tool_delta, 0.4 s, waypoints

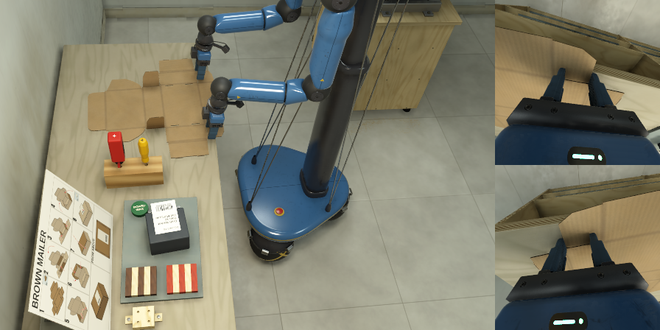R -90 1448 1623, -12 99 -8, 19 -6 -98, 46. L -30 1448 1309, -14 99 3, 18 5 -98, 46. Base. Camera 1463, 6 78 62, 100 -7 0

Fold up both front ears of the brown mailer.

R496506483496500501499 L497493484505500499499 B500500500
